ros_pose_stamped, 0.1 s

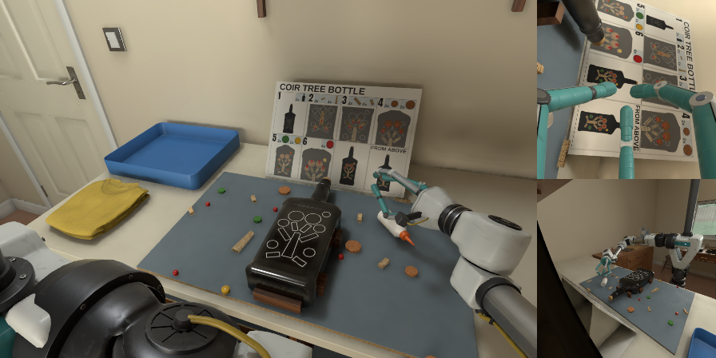R 682 -258 125, 63 75 -17, 52 -25 82, 19, tips 0 -19 200, 10 5 199, -15 9 199. Camera 5 -362 576, 71 44 -55, 48 -87 -7
pose: {position: {x: 0.6822, y: -0.2576, z: 0.1255}, orientation: {x: 0.462, y: 0.611, z: 0.642, w: 0.034}}
gripper: {position: 0.0193}
thumb: {thumb_x: 0.0000, thumb_y: -0.0194, thumb_z: 0.1996}
index: {index_x: 0.0103, index_y: 0.0055, index_z: 0.1994}
middle: {middle_x: -0.0148, middle_y: 0.0086, middle_z: 0.1994}

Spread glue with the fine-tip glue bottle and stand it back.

pose: {position: {x: 0.6822, y: -0.2578, z: 0.1265}, orientation: {x: 0.461, y: 0.611, z: 0.643, w: 0.034}}
gripper: {position: 0.0110}
thumb: {thumb_x: 0.0000, thumb_y: -0.0145, thumb_z: 0.1996}
index: {index_x: 0.0061, index_y: 0.0035, index_z: 0.1992}
middle: {middle_x: -0.0108, middle_y: 0.0060, middle_z: 0.1993}
